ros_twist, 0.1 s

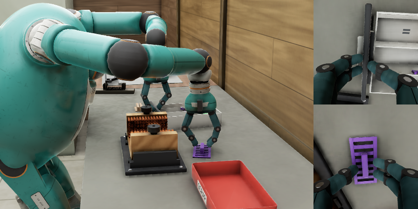R 469 -295 34, 6 -3 -100, 97 -24 6, 25, tips 0 -21 146, 12 20 147, -12 20 147. L 365 -9 66, -1 0 -100, 100 10 -2, 7, tips 0 12 143, 12 -13 146, -12 -13 146. Base. Camera 198 -1494 473, 11 96 -26, 99 -12 -1

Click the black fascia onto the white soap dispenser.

right_twist: {linear: {x: 0.004, y: -0.003, z: -0.040}, angular: {x: 0.00, y: 0.00, z: 0.00}}
right_gripper: {position: 0.014}
right_thumb: {thumb_x: 0.000, thumb_y: 0.010, thumb_z: 0.000}
right_index: {index_x: 0.000, index_y: -0.009, index_z: 0.000}
right_middle: {middle_x: 0.000, middle_y: -0.009, middle_z: 0.000}
left_twist: {linear: {x: -0.004, y: 0.002, z: 0.068}, angular: {x: 0.00, y: 0.00, z: 0.00}}
left_gripper: {position: 0.013}
left_thumb: {thumb_x: 0.000, thumb_y: 0.009, thumb_z: 0.001}
left_index: {index_x: 0.000, index_y: 0.000, index_z: 0.000}
left_middle: {middle_x: 0.000, middle_y: 0.000, middle_z: 0.000}
cmd_vel: {linear: {x: 0.000, y: 0.000}, angular: {z: 0.00}}
